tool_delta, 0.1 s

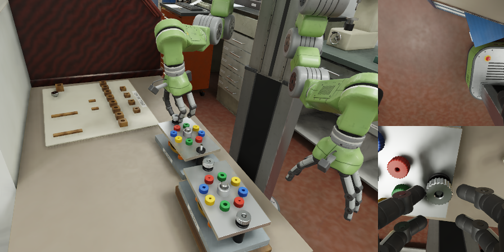R 1 422 743, 15 98 12, -59 0 81, 32, tips 18 -24 147, 18 24 147, -18 24 147, -18 -24 146. L 351 448 448, 0 100 0, -64 0 77, 126, tips 18 74 147, 18 -74 147, -18 -74 147, -18 74 147. Base. Camera 520, 4 53 84, 100 -7 0

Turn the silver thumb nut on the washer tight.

R503509498489500439493t500504500i500495500m500496500r500503501 L500500500 B500500500
